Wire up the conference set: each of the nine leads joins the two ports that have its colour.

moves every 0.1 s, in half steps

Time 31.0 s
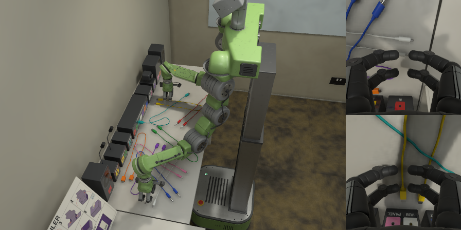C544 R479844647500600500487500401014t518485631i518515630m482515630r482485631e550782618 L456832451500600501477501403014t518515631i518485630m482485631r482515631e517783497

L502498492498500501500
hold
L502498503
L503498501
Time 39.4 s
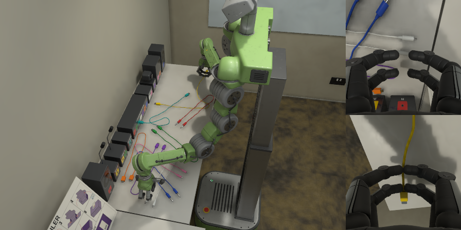C544 R544833694500600499407501536000t518493632i518507631m482508630r482492630e567780620 L456831455500600500477500403014t518515631i518485630m482485631r482515631e524784487

hold
hold
hold
hold
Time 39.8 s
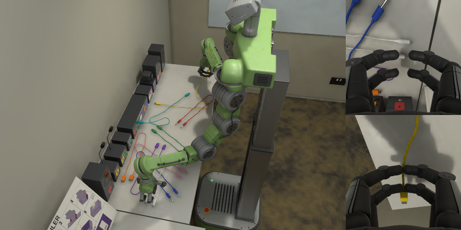C544 R545831691500600500407500536000t518493632i518507631m482508630r482492630e567780619 L458832452500600501477501403014t518515631i518485630m482485631r482515631e525784487

R498504505 L498498505
R502508499
R507520487
R509540479
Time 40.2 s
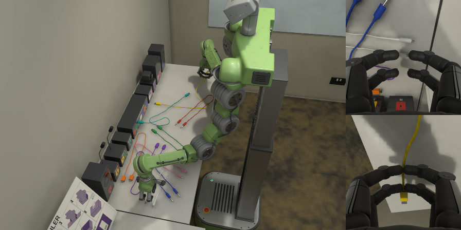C544 R545834692500600500407500536000t518493632i518507631m482508630r482492630e567781618 L457831453500600500477500403014t518515631i518485630m482485631r482515631e525784487

R509562475500500500500
R506574478
R503566489
R502546499
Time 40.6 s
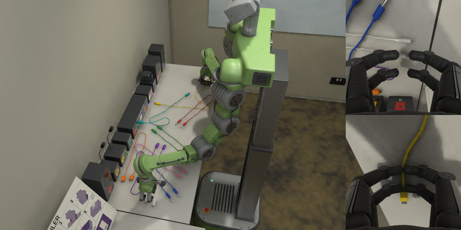C544 R546848687500600500407500536000t518493632i518507631m482508630r482492630e568785614 L457832453500600500477500403014t518515631i518485630m482485631r482515631e525784487

R503522501
hold
Rm500495498
hold
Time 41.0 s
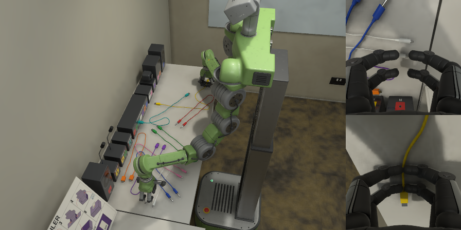C544 R546851687500600500407500536000t518493632i518507631m482509630r482492630e569786614 L457832453500600500477500403014t518515631i518485630m482485631r482515631e525784487

hold
hold
Ri500493496r500505498
Rt500502498i500496497m500497499r500502499
Rt500497499i500503499m500503500r500497500
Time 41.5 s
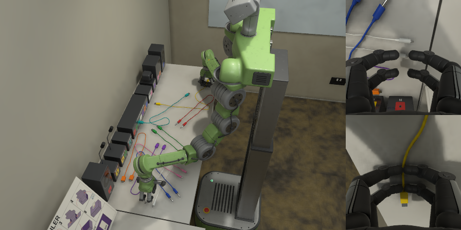C544 R546851687500600500407500536000t518492631i518508631m482509630r482491630e569786614 L457832453500600500477500403014t518515631i518485630m482485631r482515631e525784487

Rt500493499i500507499m500506500r500494500
Rt500492500i500508500m500506501r500493501
Rt500495500m500505501r500495501
Ri500503500
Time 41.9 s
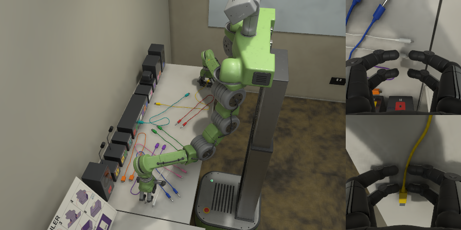C544 R547851687500600500407500536013t518485631i518514631m482514631r482485630e569786614 L457832453500600500477500403014t518515631i518485630m482485631r482515631e525784487

Rm500501500
hold
hold
R502494499
R501472502
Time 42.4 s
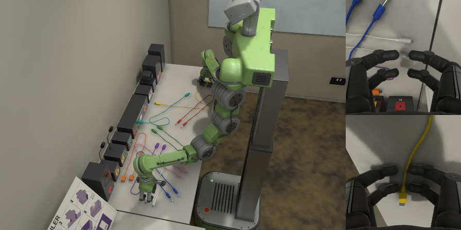C544 R547851687500600500407500536014t518485631i518515630m482515631r482485631e569786614 L457832453500600500477500403014t518515631i518485630m482485631r482515631e525784487

R496444505500498500500
R481422511498488501500
R464416513497476499500
R438438500496464500500
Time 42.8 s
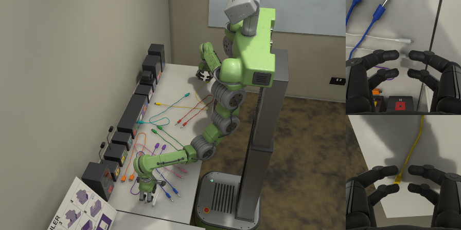C544 R544838689500600500405500530014t518485631i518515630m482515631r482485631e567782618 L457832453500600500477500403014t518515631i518485630m482485631r482515631e525784487

R418464480496452500500
R414484456496446500500
R420496439494442501500
R427498431494438501500
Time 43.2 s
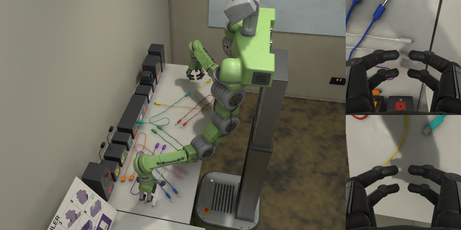C544 R524831681501600496401501488014t518485631i518515630m482515631r482485631e562779618 L457832453500600500477500403014t518515631i518485630m482485631r482515631e525784487

R431498426494436501500
R437498423495434498500
R438498422495432498500
R445500418495430498500
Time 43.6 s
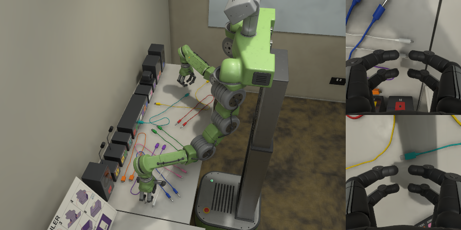C544 R509831665505600494419501442014t518485631i518515630m482515631r482485631e558777613 L457832453500600500477500403014t518515631i518485630m482485631r482515631e525784487

R451498415494430497500
R456498412494430497500e490482478 Le500502500
R461498410495428496500
R469498407497424495500
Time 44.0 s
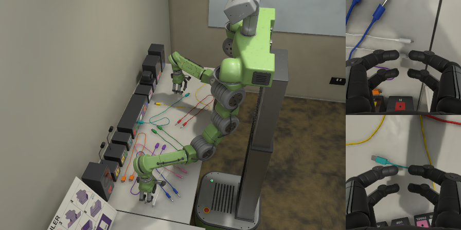C544 R499830646512599495460501408014t518485631i518515630m482515631r482485631e556774608 L457832453500600500477500403014t518515631i518485630m482485631r482515631e525785487

R473498407497422495500
R475498406497422495500
R479498404497420495500
R479498404500418496500
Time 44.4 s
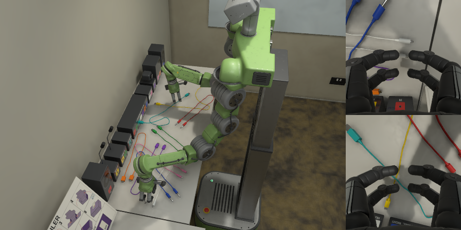C544 R493830626518598503520500402014t518485631i518515630m482515631r482485631e556772602 L457832453500600500477500403014t518515631i518485630m482485631r482515631e525785487

R474498404502418495500
R467498404502416495500
R461498405503416496500
R451498408503416496500
